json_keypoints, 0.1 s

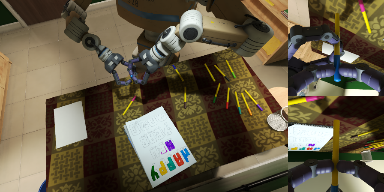R 457 126 135, 7 80 -60, -97 19 14, 1, tips 0 -10 130, 0 8 130. L 466 127 179, 46 -55 -70, 47 82 -33, 4, tips 0 12 130, 0 -9 131. Camera 753 387 734, -37 -27 -89, -48 88 -6
{"right": {"points": [448.6, 30.3, 206.6, 467.6, 124.2, 133.6, 446.8, 128.3, 136.6], "thumb": [0.0, -10.3, 129.6], "index": [0.0, 7.8, 130.2]}, "left": {"points": [410.9, 192.9, 262.9, 471.4, 137.0, 174.9, 460.2, 117.5, 182.8], "thumb": [0.0, 11.9, 130.3], "index": [0.0, -8.5, 130.5]}}

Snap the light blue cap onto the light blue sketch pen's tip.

{"right": {"points": [448.9, 31.8, 211.4, 467.4, 126.0, 138.7, 448.0, 129.8, 141.5], "thumb": [0.0, 3.4, 120.6], "index": [0.0, -13.2, 115.8]}, "left": {"points": [410.2, 191.9, 258.0, 469.5, 134.6, 170.2, 459.9, 117.9, 177.0], "thumb": [0.0, 1.4, 124.3], "index": [0.0, 8.4, 119.0]}}
